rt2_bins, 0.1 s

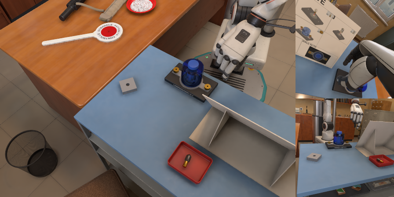R 560 19 188, -4 -4 -100, 90 -44 -2, 25, tips 21 34 176, 21 99 178, 9 61 105, -14 57 94, -31 56 85. Base. Camera 1239 -5 926, -50 -26 -82, -39 92 -5

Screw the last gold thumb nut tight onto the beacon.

1 128 128 128 128 128 128 209 128 128 128 128 128 128 128 128 128 128 128 128 128 128 128 128 128 128
